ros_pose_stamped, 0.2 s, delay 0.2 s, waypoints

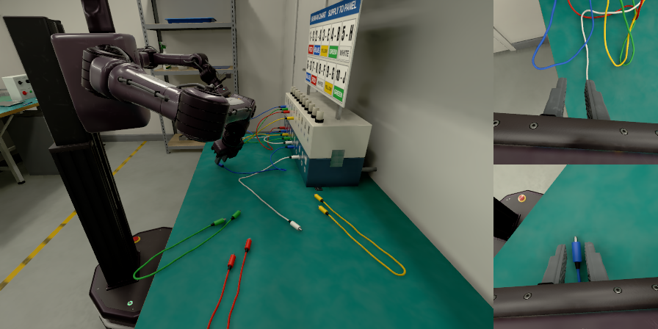R 369 -76 31, -21 54 -82, 93 36 -1, 23. L 520 255 139, 45 -35 -82, -62 -79 0, 23. Base. Camera 189 -916 449, 29 84 -46, 94 -34 -2
right_pose: {position: {x: 0.3686, y: -0.0756, z: 0.0313}, orientation: {x: -0.542, y: -0.784, z: -0.168, w: 0.250}}
right_gripper: {position: 0.0235}
left_pose: {position: {x: 0.5197, y: 0.2553, z: 0.1390}, orientation: {x: 0.901, y: -0.312, z: 0.285, w: 0.098}}
left_gripper: {position: 0.0235}
base: {forward: 0.0000, left: 0.0000, turn_left: 0.000}

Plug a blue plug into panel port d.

right_pose: {position: {x: 0.3676, y: -0.0755, z: 0.0195}, orientation: {x: -0.542, y: -0.784, z: -0.169, w: 0.249}}
left_pose: {position: {x: 0.5194, y: 0.2559, z: 0.1388}, orientation: {x: 0.903, y: -0.308, z: 0.285, w: 0.097}}
base: {forward: -0.0002, left: 0.0003, turn_left: 0.000}
